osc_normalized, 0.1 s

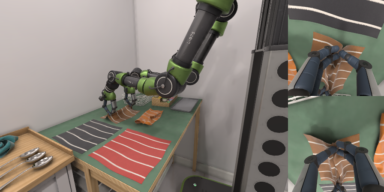R 626 -86 826, -1 0 -100, -99 11 1, 0, tips 0 -6 143, 12 9 145, -12 7 145. L 650 106 825, -2 0 -100, 100 2 -2, 0, tips 0 15 143, 12 0 143, -12 3 145. Base. Camera 98 707 1127, 45 -86 -25, -89 -45 -4

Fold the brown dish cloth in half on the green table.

[-0.004, 0.001, 0.003, 0.000, 0.000, 0.000, 1.00, 0.000, 0.000, 0.000, 0.000, 0.000, 0.000, 0.000, 0.000, 0.000, 0.000, 0.000, 0.000, 0.000, 0.000, 0.000, 1.00, 0.000, 0.000, 0.000, 0.000, 0.000, 0.000, 0.000, 0.000, 0.000, 0.000, 0.000, 0.000]
